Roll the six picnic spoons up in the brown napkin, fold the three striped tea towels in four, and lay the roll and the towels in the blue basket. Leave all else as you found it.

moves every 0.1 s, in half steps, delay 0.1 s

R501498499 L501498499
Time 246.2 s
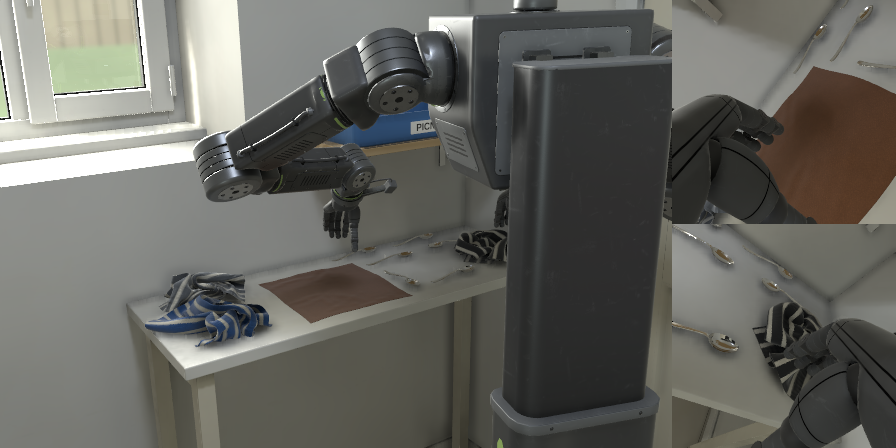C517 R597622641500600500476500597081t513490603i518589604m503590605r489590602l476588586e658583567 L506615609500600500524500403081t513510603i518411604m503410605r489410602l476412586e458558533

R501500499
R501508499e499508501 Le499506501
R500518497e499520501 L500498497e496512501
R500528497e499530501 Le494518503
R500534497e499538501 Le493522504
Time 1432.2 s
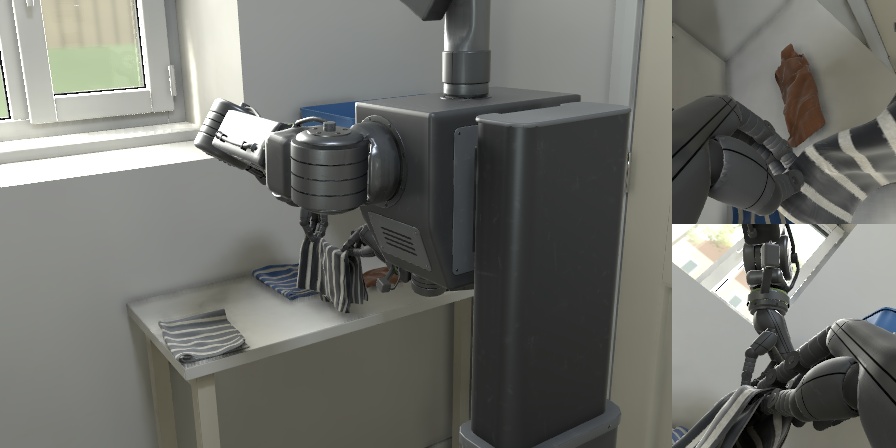C517 R507616598441547566469412535000t515535606i524543606m504541607r489538602l477540592e615610568 L488617622500600500424500436001t514464602i517450605m504452604r489455602l477453592e459546541

hold
hold
L500498497
hold
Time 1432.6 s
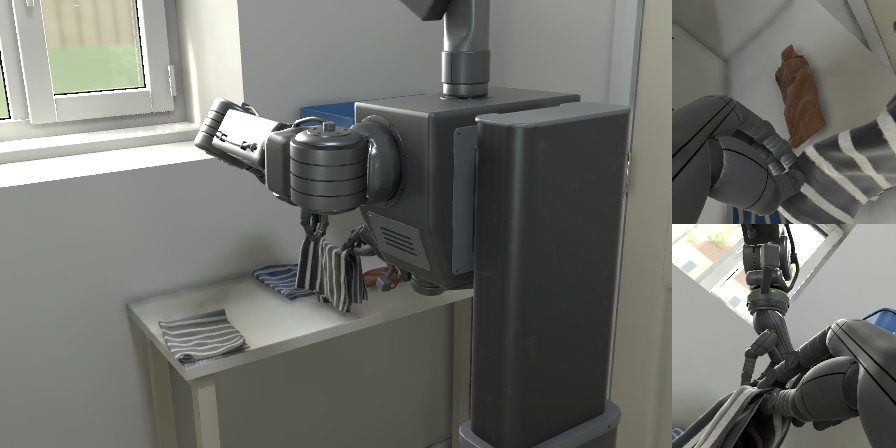C517 R507616598441547566469412535000t515535606i524543606m504541607r489538602l477540592e615610568 L488617622500600500424500436001t514464602i517450605m504452604r489455602l477453592e459546541

hold
hold
hold
hold
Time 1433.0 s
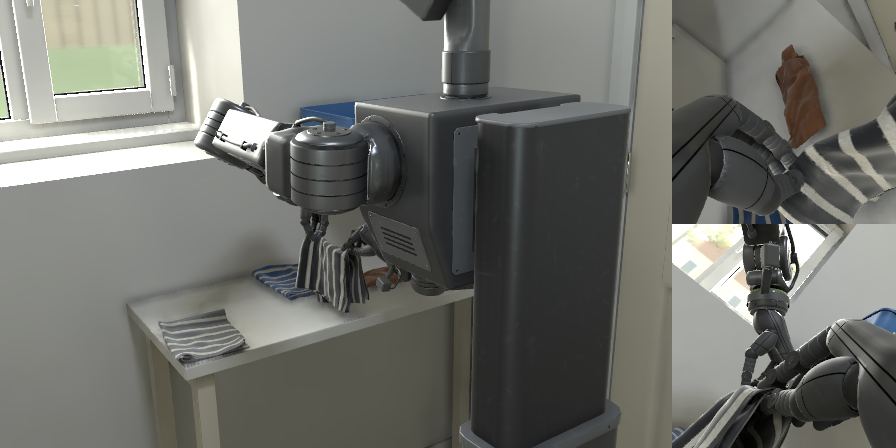C517 R507616598441547566469412535000t515535606i524543606m504541607r489538602l477540592e615610568 L488617622500600500424500435001t514464602i517450605m504452604r489455602l477453592e459546541

hold
hold
hold
hold
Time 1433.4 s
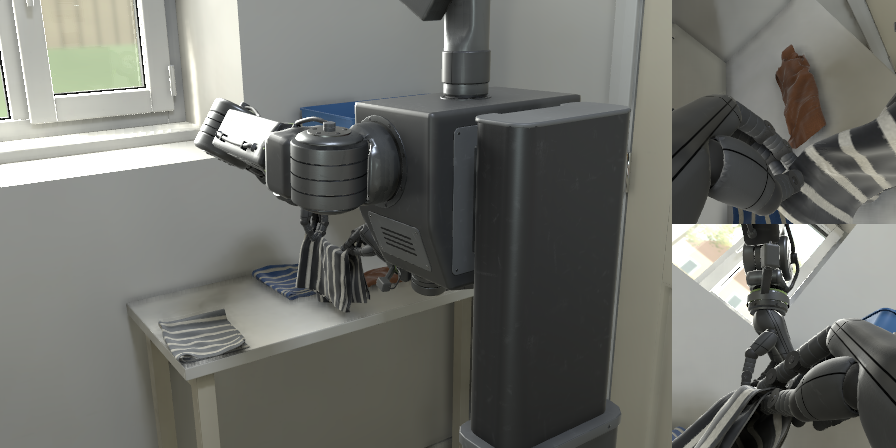C517 R507616598441547566469412535000t515535606i524543606m504541607r489538602l477540592e615610568 L488617622500600500424500436001t514464602i517450605m504452604r489455602l477453592e459546541

hold
hold
hold
hold
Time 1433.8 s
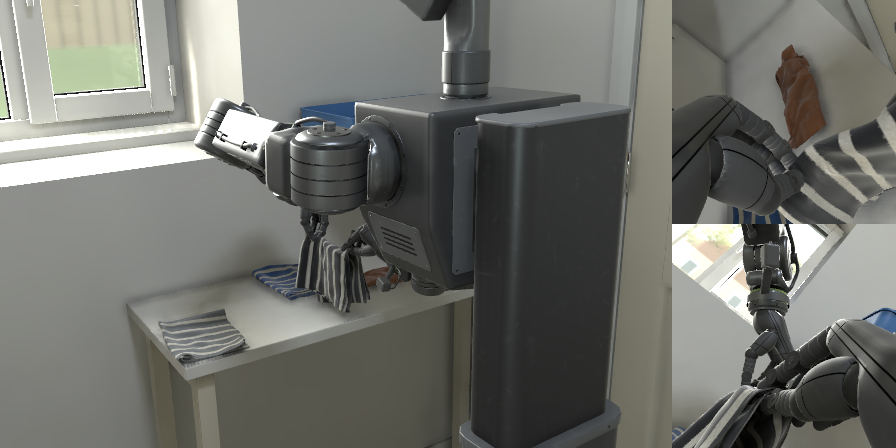C517 R507616598441547566469412535000t515535606i524543606m504541607r489538602l477540592e615610568 L488617622500600500424500436001t514464602i517450605m504452604r489455602l477453592e459546541

R511500503510500490500 L510498502509500489500
R520500509519500479500 L518498508518500478500
R524500511526500472500e522474523 L522498509525500471500
R520502509526500472500 L515500508526500470500
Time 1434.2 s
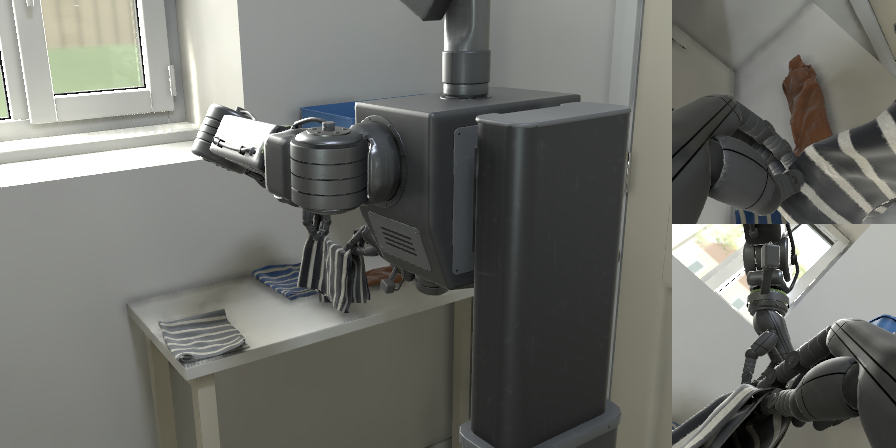C517 R509616599444546569463412529000t515535606i524543606m504541607r489538602l477540592e617609569 L490617624507600506424509436000t514464602i517450605m504452604r489455602l477453592e458548540

R507506502522500477500 L506506500522500474500
R495512494516500482500 L493512493518498481500
R481516485510500488500 L481516485512496486500
R474520481507500490500 L472518479509494489500
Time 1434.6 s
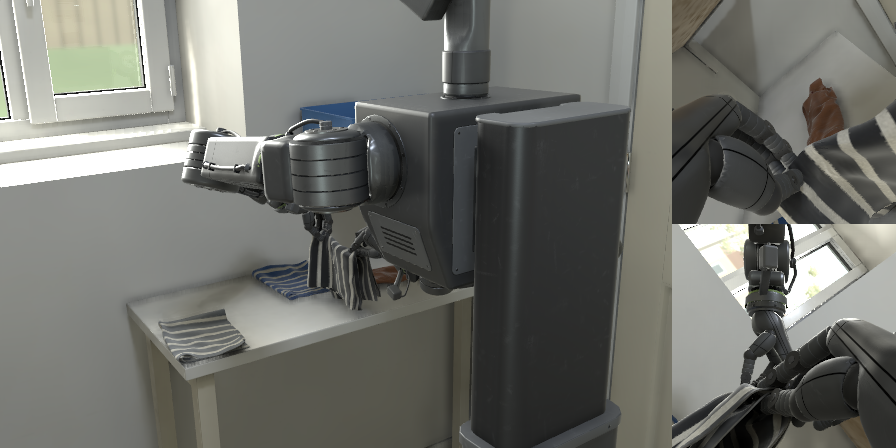C517 R510617600450544575451415518000t515535606i524543606m504541607r489538602l477540592e619606571 L491618625521596518427528438000t514464602i517450605m504452604r489455602l477453592e453557536

R470520477506500492500 L467520476506496492500i500511496
R467518476503500492500 L467518476506496495500
R467516476 L465518475504496496500
R467514476499500496500 L465516475
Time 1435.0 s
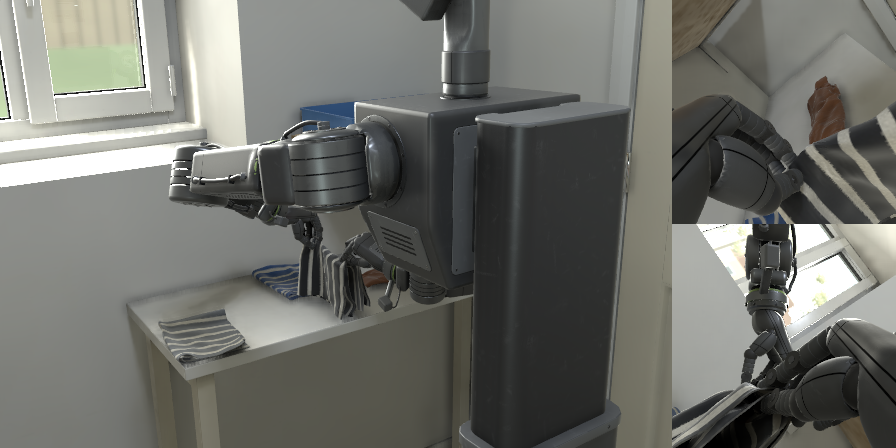C517 R505621596453544576447417515000t515535606i524543606m504541607r489538602l477540592e614610570 L486621621525594523430534437000t514463602i517450605m504452604r489455602l477453592e448561531

R465514475 L465514475500496500500
R464514476497498497500 L465512475
R464514476 L465514475500496500500
R465514478497500497500 L467514476
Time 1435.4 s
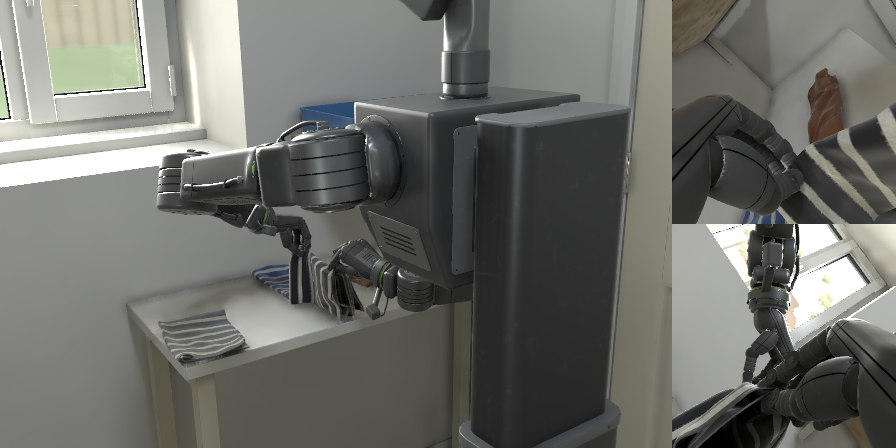C517 R499624593453546576445418516000t515535606i524543606m504541607r489538602l477540592e608613567 L480624617525594524432534436000t514463602i518450605m504452604r489455602l477453592e443563526

R467514476496500498500 L467516476500496500500
R467516476496500498500 L467516476
R468518478494500500500 L468518478
R468520478494500500500 L468520478500498500500
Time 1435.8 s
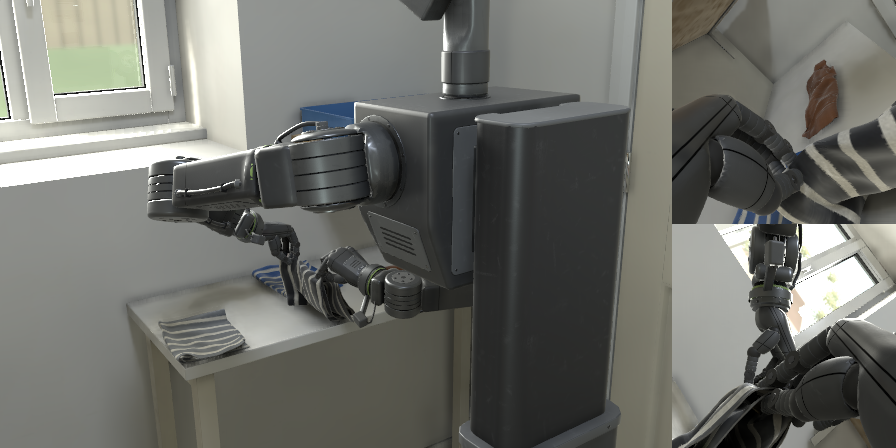C517 R493627589454548575444419518000t515535606i524543606m504541607r489538602l477540592e602616565 L474627613524594524433535434000t514463602i518450605m504452604r489455602l477453592e440565522

R468520478493500498500 L468522478500496500500
R468520478 L468522478
R468520478493500498500 L468522478499496501500
R469522479494500500500 L469522479
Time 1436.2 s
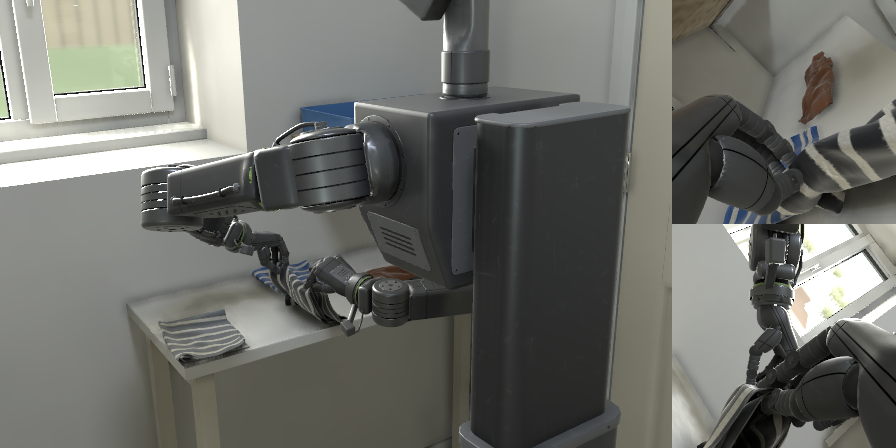C517 R487630585454551573444420520000t515535606i524543606m504541607r489538602l477540592e596619562 L468631610524594525434535433000t514463602i518450605m504452604r489455602l477453592e438567518

R471522481493500501500e466506491 L471522481499496501500
R472524479493500501500 L472524479499496501500
R474524481491500503500 L474526481497496503500
R474526481491500503500 L474526481497496503500
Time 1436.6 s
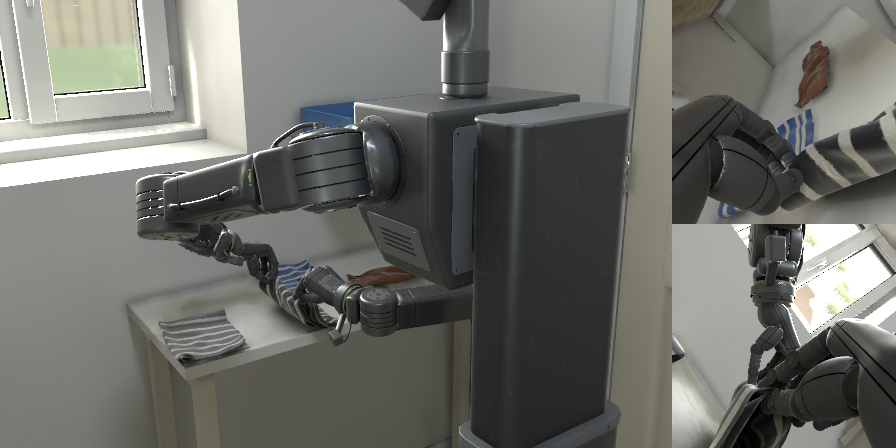C517 R481635582454554571444421524000t515535606i524543606m504541607r489538602l477540592e590620559 L462635607523594524435534431000t514463602i518450605m504452604r489455602l477453592e437570515

R474526481491500503500 L474526481497496503500
R475528482491500503500 L474528481497496503500
R475528482490502504500 L475530482
R478530485490502504500 L476530484497498503500
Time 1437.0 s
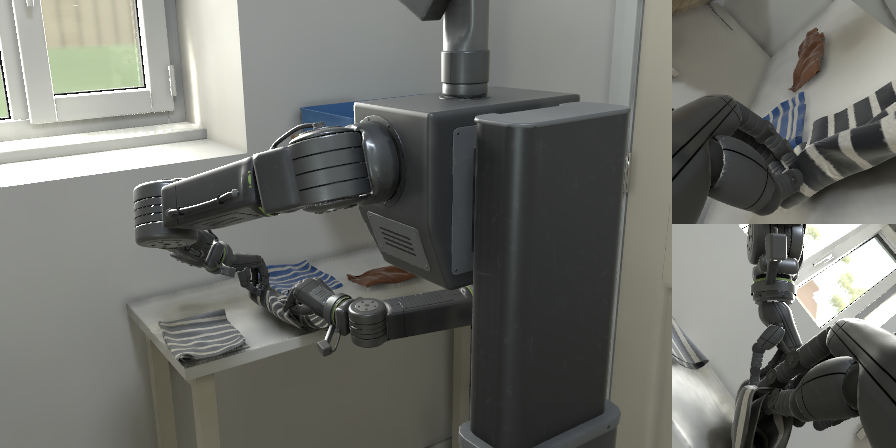C517 R477640579453556568446421528000t515535606i524543606m504541607r489538602l477540592e585621556 L458640603521595523437531429000t514463602i518450605m504452604r489455602l477453592e437572513

R478532485487502504500 L479532484497498503500
R481530485489502503500 L481532485
R488522490491500503500 L488522490500498503500
hold
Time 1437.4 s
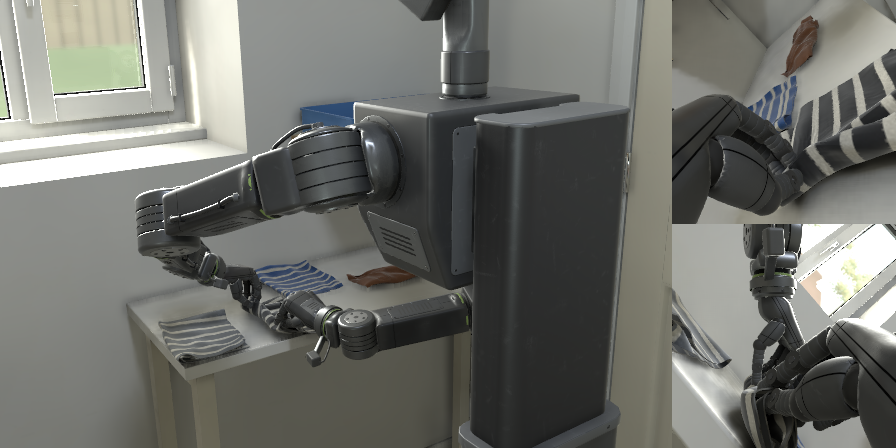C517 R473645576453560565448422534000t515535606i524543606m504541607r489538602l477540592e580622552 L453646601520595522437530428000t514464602i518450605m504452604r489455602l477453592e437575512

hold
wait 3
L503498500
R503498500 L503498503
hold
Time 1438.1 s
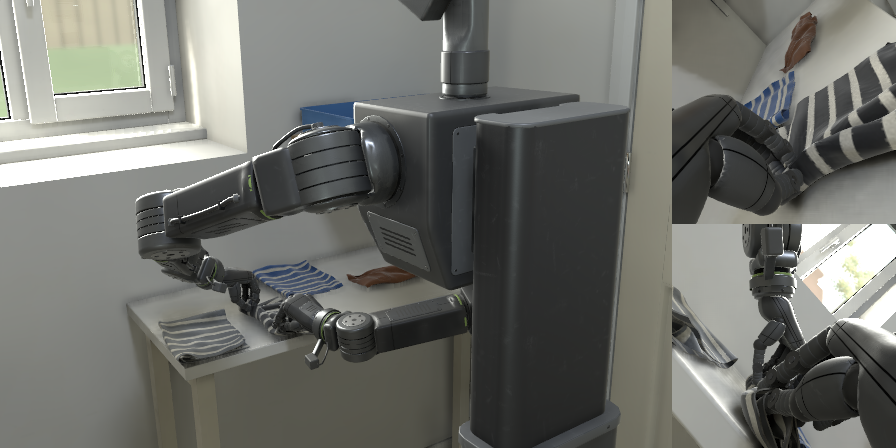C517 R472646576453560564448422535000t515535606i524543606m504541607r489538602l477540592e579622552 L453647601519596522437530428000t514464602i518450605m504452604r489455602l477453592e438576512

hold
R503498500
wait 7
L500498497t500489496
L499500496t499497499i500506498m500500499r500497500l500497500
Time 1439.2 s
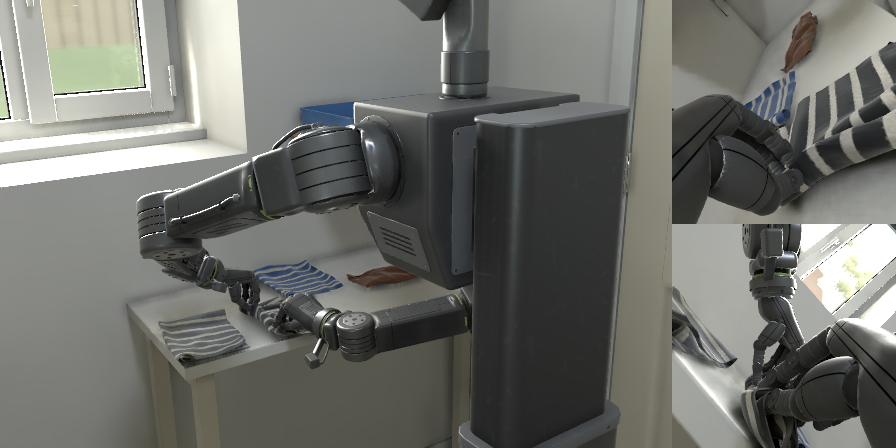C517 R472646576453560564448422535000t515535606i524543606m504541607r489538602l477540592e579622552 L453647601519596522437530428000t514464602i518450605m504452604r489455602l477453592e438576513

L499500496t499507502i500499500m500496501r500492500l500495500
L497500494t498510502i500498500
L497500494t498515502i500492500m500492500r501492500l500491500
L496500496t499507501i500497500m500498500r500497500l500495500
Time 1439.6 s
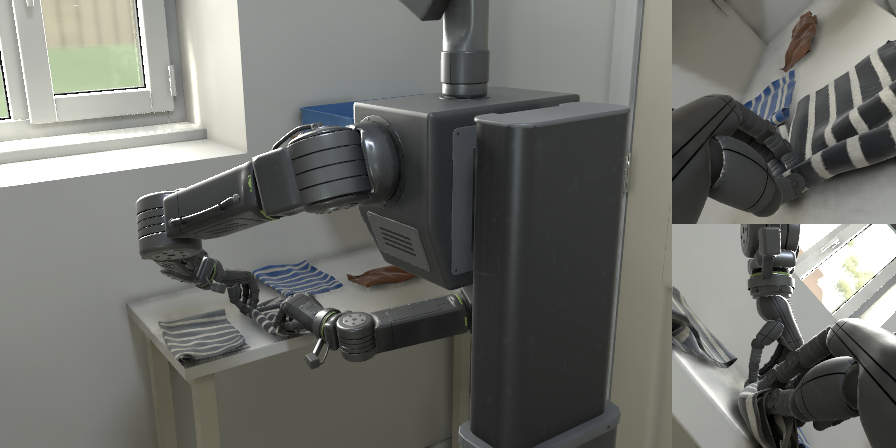C517 R472646576453560564448422535000t515535606i524543606m504541607r489538602l477540592e579622552 L452647601519596522437530428007t513469603i518450605m504449605r489449602l476449592e438576512

L496498496t500508500i500493500m500494500r500493500l501493500
Ll500494500
L499498496t500504500m500496500
hold
